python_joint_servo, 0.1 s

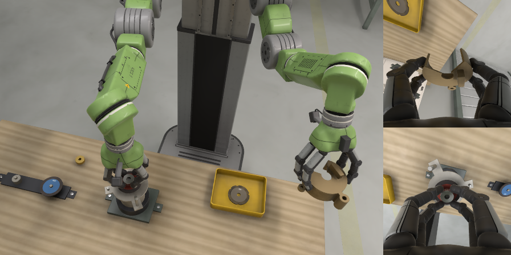R joints -13 10 75 17 135 127 -138, 577 -82 138, 0 0 -100, 28 -96 0, 12, tips 18 -14 146, 18 14 146, -18 13 147, -18 -14 146. L joints 24 -27 79 75 133 131 44, 483 377 197, 34 15 -93, -43 90 -1, 80, tips 19 49 146, 18 -47 147, -18 -47 146, -18 49 147. Torso joints 782. Base. Camera 941 148 859, -61 -13 -78, -25 97 3
right.servo_j([-0.228, 0.183, 1.302, 0.290, 2.353, 2.218, -2.409])
right.gripper.move(0.012)
right.move_thumb(0.018, -0.014, 0.146)
right.move_index(0.018, 0.014, 0.146)
right.move_middle(-0.018, 0.013, 0.147)
right.move_ring(-0.018, -0.014, 0.146)
left.servo_j([0.420, -0.478, 1.374, 1.300, 2.313, 2.280, 0.770])
left.gripper.move(0.080)
left.move_thumb(0.019, 0.049, 0.146)
left.move_index(0.018, -0.047, 0.147)
left.move_middle(-0.018, -0.047, 0.146)
left.move_ring(-0.018, 0.049, 0.147)
torso.move(0.782)
base.move(0.000, 0.000, 0.000)

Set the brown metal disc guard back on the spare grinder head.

right.servo_j([-0.225, 0.178, 1.298, 0.302, 2.361, 2.214, -2.387])
right.gripper.move(0.005)
right.move_thumb(0.018, -0.010, 0.146)
right.move_index(0.018, 0.010, 0.146)
right.move_middle(-0.018, 0.009, 0.147)
right.move_ring(-0.018, -0.010, 0.146)
left.servo_j([0.419, -0.479, 1.375, 1.302, 2.313, 2.280, 0.770])
left.gripper.move(0.065)
left.move_thumb(0.018, 0.017, 0.141)
left.move_index(0.023, 0.003, 0.132)
left.move_middle(-0.013, 0.003, 0.132)
left.move_ring(-0.013, -0.004, 0.132)
